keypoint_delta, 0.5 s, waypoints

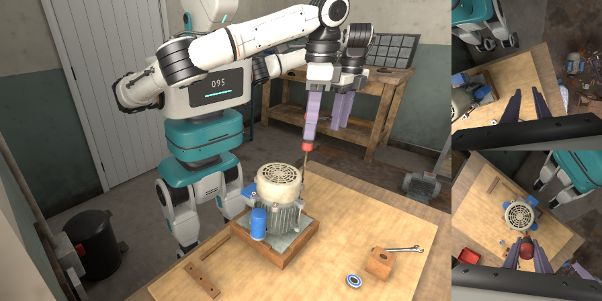R 198 264 560, 0 100 0, 28 0 96, 29. L 352 327 738, 0 100 0, 83 0 56, 30. Base. Camera 597, -1 49 87, 100 2 0

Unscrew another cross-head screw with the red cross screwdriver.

R501498502493500539505501459 L500500500
